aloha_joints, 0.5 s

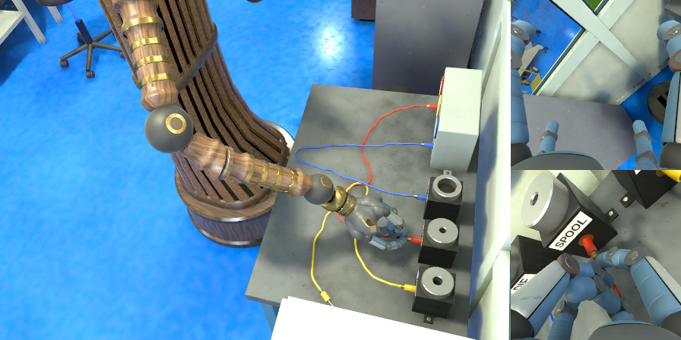R joints 61 60 -123 71 -23 -16 -79, 822 -413 59, 80 10 -59, -58 -7 -81, 0, tips 0 19 149, 9 5 174, 0 -24 109, -7 3 173. L joints 42 -1 -1 138 31 -88 64, 576 481 399, 83 5 -56, 5 -100 -1, 195, tips 0 110 179, 110 0 179, 0 -110 179, -110 0 179. Torso joints 517. Camera 885 -1082 1282, -36 49 -80, 90 41 -15
[0.735, -0.024, -0.013, 2.410, 0.538, -1.529, 1.121, 1.00, 0.000, 0.110, 0.179, 0.110, 0.000, 0.179, 0.000, -0.110, 0.179, -0.110, 0.000, 0.179, 1.068, 1.046, -2.143, 1.244, -0.399, -0.285, -1.381, 0.00, 0.000, 0.019, 0.149, 0.009, 0.005, 0.174, 0.000, -0.024, 0.109, -0.007, 0.003, 0.173, 0.517]

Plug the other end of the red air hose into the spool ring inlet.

[0.734, -0.023, -0.013, 2.409, 0.537, -1.528, 1.121, 1.00, 0.000, 0.110, 0.179, 0.110, 0.000, 0.179, 0.000, -0.110, 0.179, -0.110, 0.000, 0.179, 1.071, 1.046, -2.147, 1.247, -0.398, -0.285, -1.382, 0.00, 0.000, 0.024, 0.146, 0.018, 0.000, 0.179, 0.000, -0.026, 0.113, -0.017, 0.000, 0.179, 0.517]
